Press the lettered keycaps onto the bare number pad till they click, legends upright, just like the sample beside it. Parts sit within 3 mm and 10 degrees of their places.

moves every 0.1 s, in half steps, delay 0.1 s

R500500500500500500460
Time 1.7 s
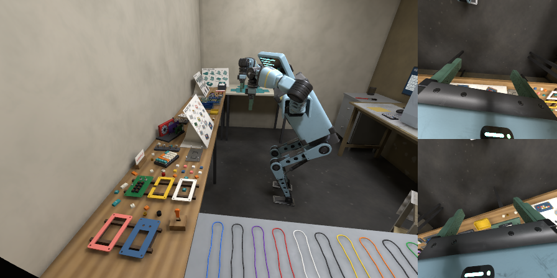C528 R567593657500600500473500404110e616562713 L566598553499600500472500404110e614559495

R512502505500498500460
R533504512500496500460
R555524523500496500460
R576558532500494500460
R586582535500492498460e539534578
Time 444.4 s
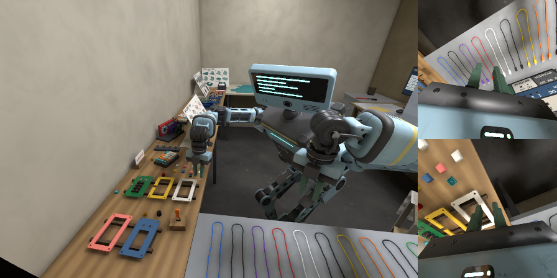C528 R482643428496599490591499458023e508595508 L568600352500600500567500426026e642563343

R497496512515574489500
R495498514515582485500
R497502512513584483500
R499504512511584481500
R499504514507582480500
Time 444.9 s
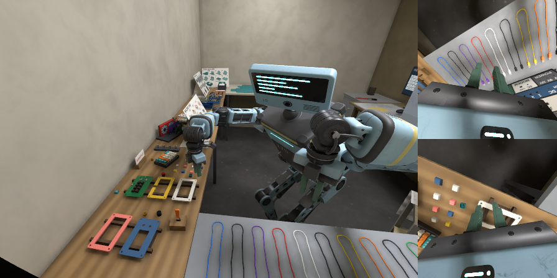C528 R482642432508600503540500408023e510594500 L568600352500600500567500426026e642563343

R497504514503582478500
R497504514501584478500
R499504514497582480500
R499504514493582480500e478510565
R497504512489582481500e478510577
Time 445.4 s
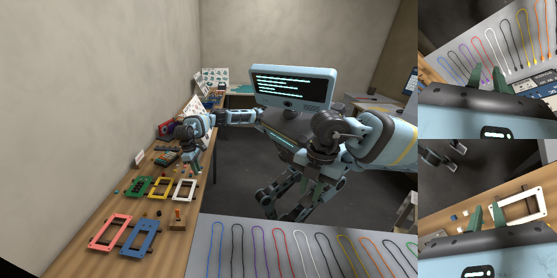C528 R481643436526596489462500407023e508598505 L568600352500600500567500426026e642563343

R497504512487582483500
R499506514483580485500
R499506514481580487500
R499506514481580491500
R499506512480578493500
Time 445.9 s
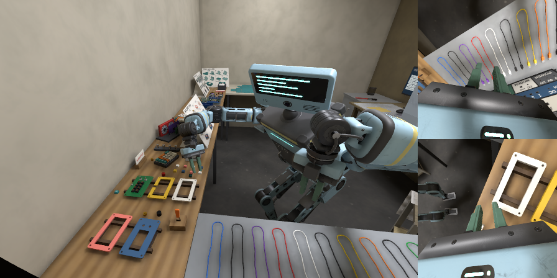C528 R480645439518588456408500461023e504602530 L568600352500600500567500426026e642564342

R499506512480574497500e511494582
R499506510482570499500e512486563
R499504510482564501500e511484545
R501506510484560503500e508500532
R500504508486558505500e503526518
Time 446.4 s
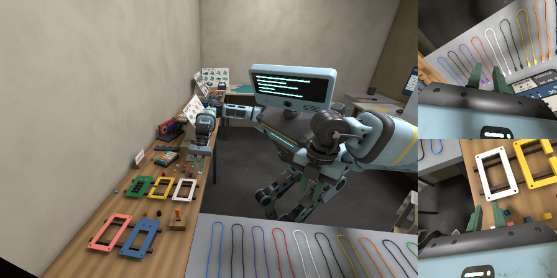C528 R480646442483578440403499526023e506601550 L568600352500600500567500426026e642564343

R498506508486558505500e500532506
R497506510486560507500
R497504510487564511500
R497508510487570515500
R495508510487576519500e486524431
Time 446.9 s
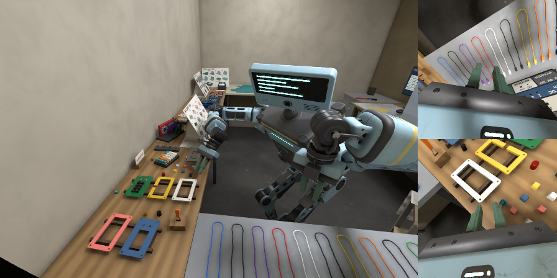C528 R480648445445568451434500575023e506607550 L568600352500600500567500426026e642563343

R495508510491578519500
R497508510493572518500e492514400
R497510510497560516500e499494408
R496508508501546512500e502480424
R496506504500530508500e503482446
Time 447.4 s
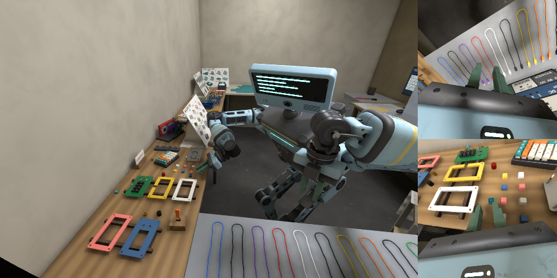C528 R479650448416554492491501600023e504611528 L568600352500600500567500426026e642563343

R494506502500518504500
R494504502502510502500e501488484
R498504502
hold
R500502500
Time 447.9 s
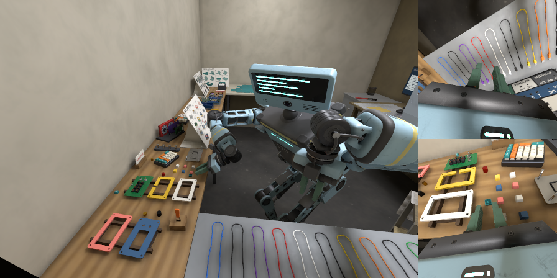C528 R478652449414551503503500600023e504608520 L568600352500600500567500426026e642563343

hold
hold
R490508501e500484498
R480518501e500474498
R474522501e502478494
R474524501e502482494
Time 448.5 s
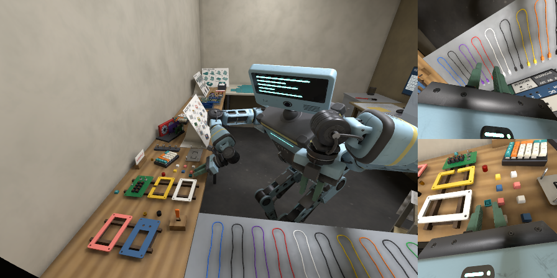C528 R475654449414551503503500600023e505605519 L568600352500600500567500426026e642564343

R480518501e502490494
R490508501
hold
hold
hold
R500500500498500500477
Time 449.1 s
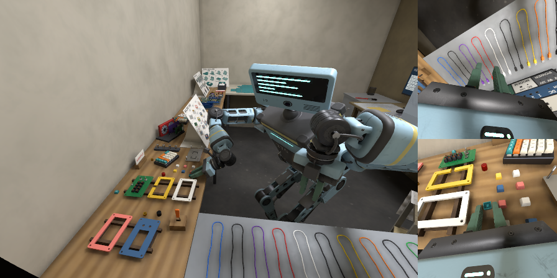C528 R471657449414551503503500600023e505603518 L568600352500600500567500426026e642563343

hold
R500500500500500500500
hold
R500494500
R500484500
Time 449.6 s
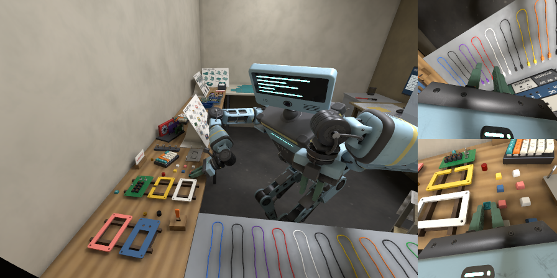C528 R471657449414551503503500600017e505603519 L568600352500600500567500426026e642563343

R500478500500494496500
R500480500499482490500
R498488500503466480500
R500496500506450472500
R502496498508440467500e505472588
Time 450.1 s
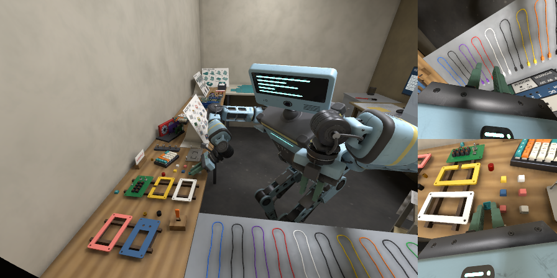C528 R471653449421561488484499599017e504599527 L568600352500600500567500426026e642563342

R502496498510436465500
R500498498514436467500
R500500498516442473500e508472530
R500498498517446477500
R500496498521446479500
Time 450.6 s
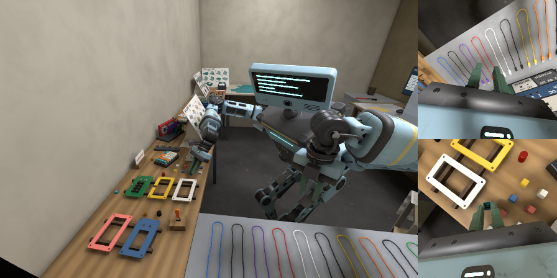C528 R471652448457582462433499574017e506592544 L568600352500600500567500426026e642563342

R500498498525444481500
R500500498527442484500
R500502498531436486500
R500500498537432488500
R500498498540430492500
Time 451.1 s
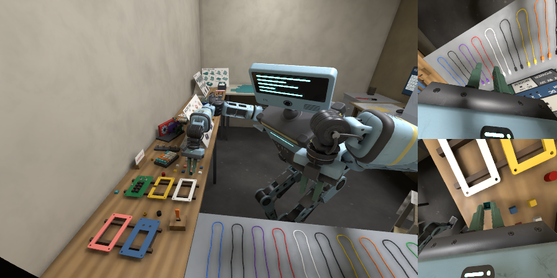C528 R471652448492596472404500526017e505592536 L568600352500600500567500426026e642563342

R502498498540430498500
R500498498538430504500
R500500498537428510500
R500500498537428516500
R500498498535430520500
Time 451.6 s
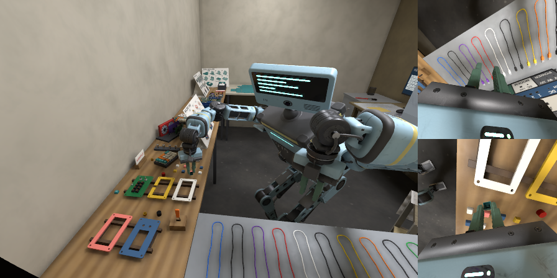C528 R472652447499600503406500466017e507592515 L568600352501600500567500426026e642563342

R498498498531432522500e512476471
R500500498528430526500
R500500498524430531500
R500502498518432533500
R500502498514434533500
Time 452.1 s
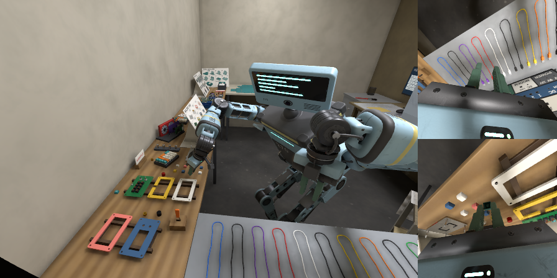C528 R471652447461590520453499411017e510586508 L568600352500600500567500426026e642563342

R502502498510440529500
R502504498505452524500
R500510498501468516500
R500518498500486508500e500498506
R500518500
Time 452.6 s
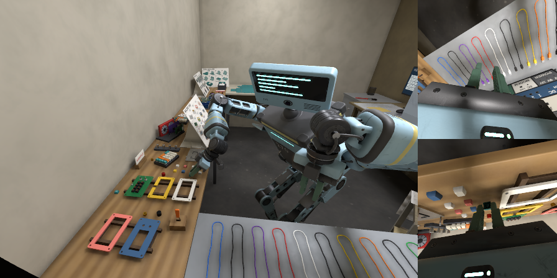C528 R472654446436577502496500400017e509581516 L568600352500600500567500426026e642563342

R500510500
R500504502
hold
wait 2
R500502500
R500506500
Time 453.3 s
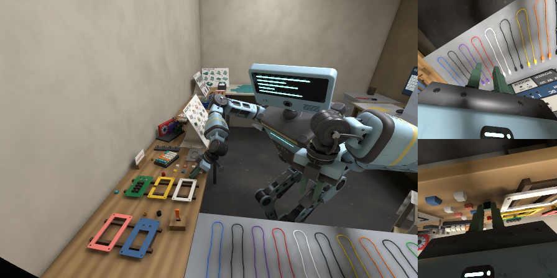C528 R472656446436577502496500400017e509582515 L568600352500600500567500426026e642563343

R500506498
R500504498
R500500500
hold
hold
hold
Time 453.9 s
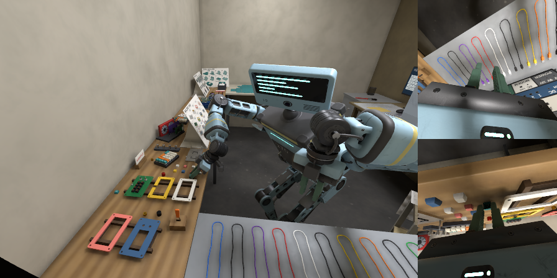C528 R472656446436577502496500400017e509582515 L568600352500600500567500426026e642563343

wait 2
R500502500
hold
R502504500
R504504500
R508504500
R510506499
R510506499
R510508499
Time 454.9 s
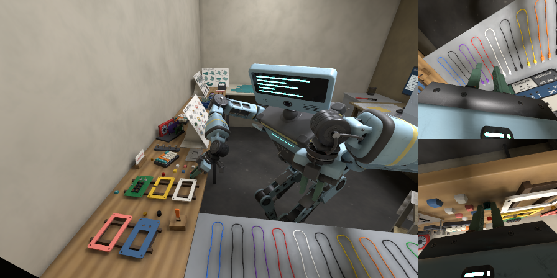C528 R473656446435576502496500400017e509582515 L568600352500600500567500426026e642563343

R510508499
R510508499
R510508499
R510506499
hold
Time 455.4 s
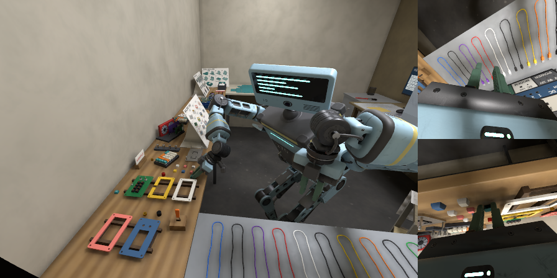C528 R475657446435576502496500400017e509582515 L568600352500600500567500426026e642563343

hold
hold
R502502500500500498511
hold
hold
hold
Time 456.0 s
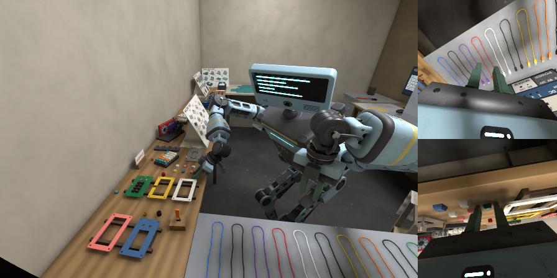C528 R475658446436577502496500400028e509583514 L568600352500600500567500426026e642563343

R504494500
R510484499
R514476499
R516472499
R516476499
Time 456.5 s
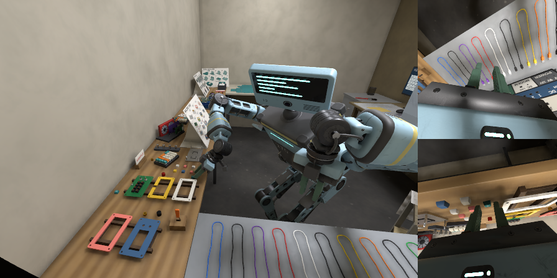C528 R477655446436577502496500400028e510581515 L568600352500600500567500426026e642563343

R510484499
R504492500
hold
hold
R500500500
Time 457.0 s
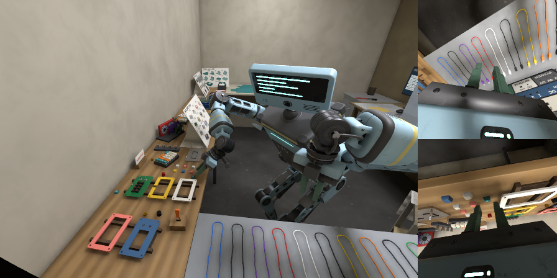C528 R480651446436577502496500400028e510578515 L568600352500600500567500426026e642563343

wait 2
R498496500500514496497
R496492500497534490497
R492494498495552482500
R490496499493566478500
R490500499491574477500
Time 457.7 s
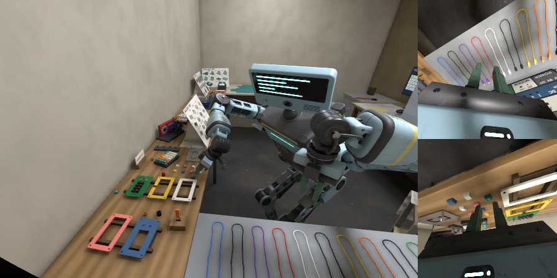C528 R478649446447583518467499406025e511580511 L568600352500600500567500426026e642563343

R490502499487576479500
R490502501483578481500
R488502501479578483500
R488502499477578487500e499518490
R488504499477576491500
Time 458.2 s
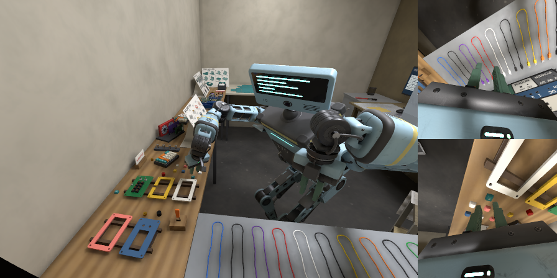C528 R476650446485595529411500453025e511588502 L568600352500600500567500426026e642563343

R492506498480564495500
R492506500482550497500
R494504500488534499500
R498506500492522500500
R498506500496512502500
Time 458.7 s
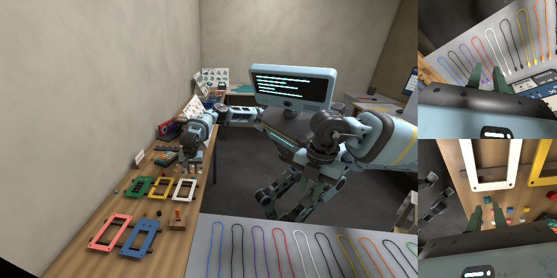C528 R474651445501599517400500501025e510592504 L568600352500600500567500426026e642563343

hold
R500502500500500500500
hold
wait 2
R500516500
R502532500
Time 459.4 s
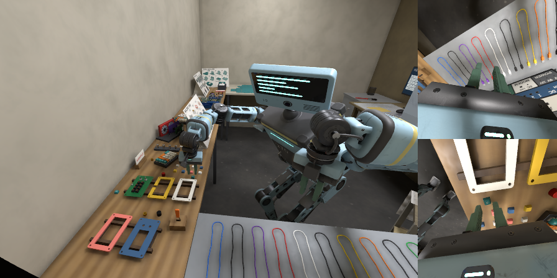C528 R473652445501599516400500505025e509592505 L568600352500600500567500426026e642563343

R502534502
R500524502
R500514502
hold
hold
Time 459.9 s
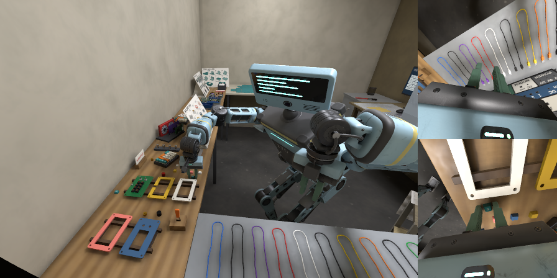C528 R474659446501599516400500505025e509595505 L568600352500600500567500426026e642563343

hold
hold
hold
R500498500
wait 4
R500504500
R500506500
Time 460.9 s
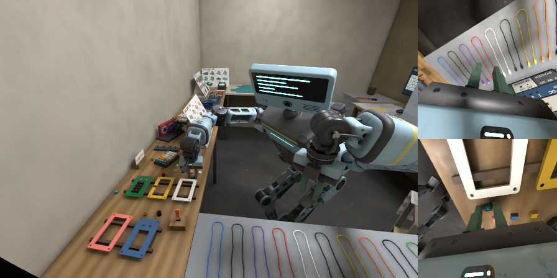C528 R474659446501599516400500505025e509595505 L568600352500600500567500426026e642563343

hold
R500504500
R500504500
R500506500
R500500500
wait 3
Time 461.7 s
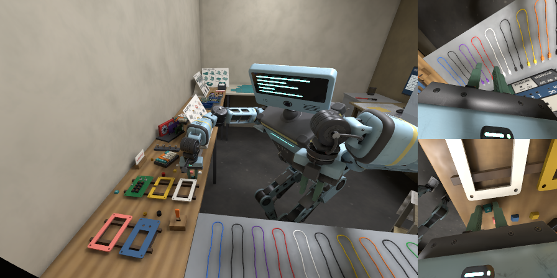C528 R474659446501599516400500505025e508596505 L568600352500600500567500426026e642563343

hold
hold
R500500500500500500475
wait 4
R500492498
R500480498
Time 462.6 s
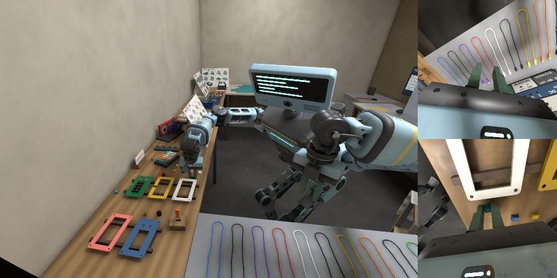C528 R474659446501599516400500505017e508596505 L568600352500600500567500426026e642563343

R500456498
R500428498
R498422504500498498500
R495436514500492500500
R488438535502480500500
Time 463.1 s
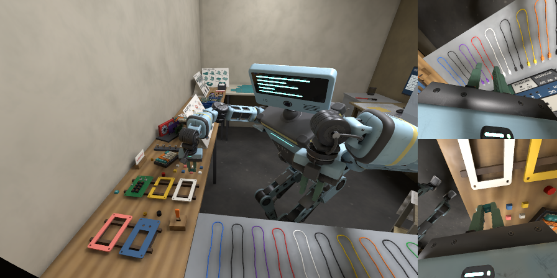C528 R474645446501599515400500504017e510589505 L568600352500600500567500426026e642563343

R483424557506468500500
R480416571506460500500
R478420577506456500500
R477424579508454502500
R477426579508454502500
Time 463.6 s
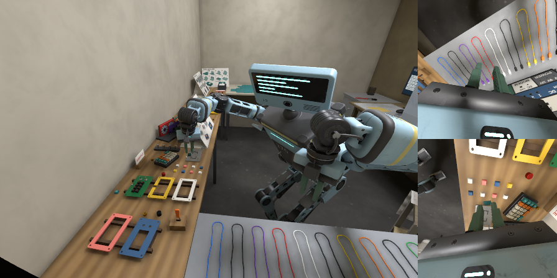C528 R469625461495598519404500473018e510579518 L568600352500600500567500426026e642563343

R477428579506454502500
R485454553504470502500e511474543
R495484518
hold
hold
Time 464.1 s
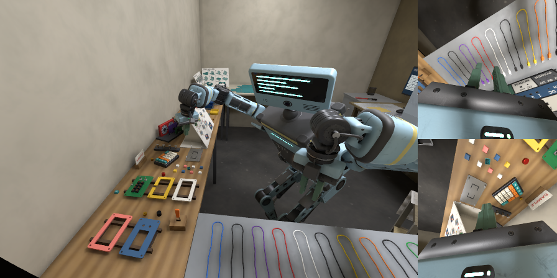C528 R464611477487597520417500444000e512571531 L568600352500600500567500426026e642563343

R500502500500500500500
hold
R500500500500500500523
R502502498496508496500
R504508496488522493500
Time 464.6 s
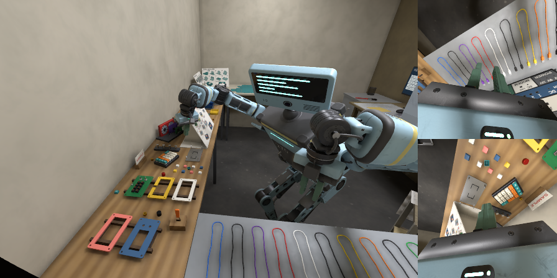C528 R464611477487597520417500444002e512572531 L568600352500600500567500426026e642563343

R508522494475540489500
R510536491463556486500
R512544491457564488500
R511546489455564493500
R513546489454562499500e505532590
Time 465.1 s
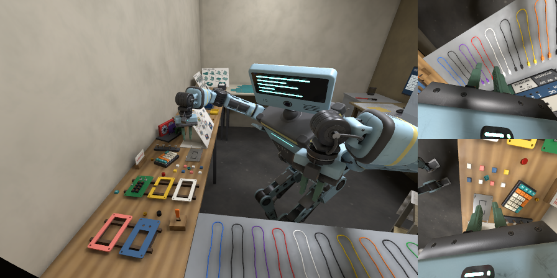C528 R466618475500600496401499483023e509578540 L568600352500600500567500426026e642563343

R513546489456562505500
R511546489458560508500
R511546489461558512500
R512546491463556516500
R512544491467554520500
